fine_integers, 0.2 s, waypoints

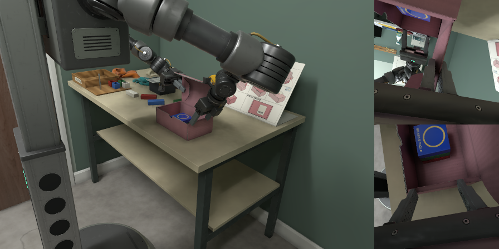R 439 -108 83, -5 54 -84, 99 11 1, 72. L 495 88 142, 9 -95 -31, 99 10 -3, 8. Base. Camera -177 -891 521, 52 74 -42, 83 -56 3
43854,-10771,8253,-17789,-19943,-5298,7216,49468,8814,14211,13381,15137,-10003,802,0,0,0

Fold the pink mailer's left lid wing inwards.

43697,-10735,7363,-17884,-19975,-5164,7253,49232,8749,14091,13375,15139,-10017,3996,10,1,-2
